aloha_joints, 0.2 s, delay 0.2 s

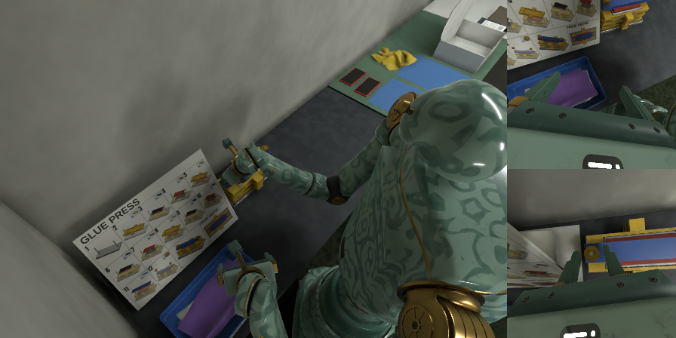R joints 24 -9 -6 101 121 113 -13, 537 -203 122, 47 -20 -86, -40 -92 0, 42. L joints 27 35 -27 130 91 -103 23, 400 110 213, 27 -57 -78, -90 -44 1, 110. Torso joints 383. Base. Camera 315 383 992, 13 -59 -80, -98 -21 0
[0.478, 0.619, -0.480, 2.273, 1.596, -1.805, 0.409, 1.00, 0.415, -0.165, -0.105, 1.756, 2.110, 1.979, -0.227, 0.38, 0.383, 0.000, 0.000, 0.000]

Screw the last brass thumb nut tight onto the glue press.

[0.479, 0.619, -0.480, 2.274, 1.595, -1.806, 0.410, 1.00, 0.400, -0.127, -0.090, 1.859, 2.095, 2.093, -0.350, 0.43, 0.383, 0.000, 0.000, 0.000]
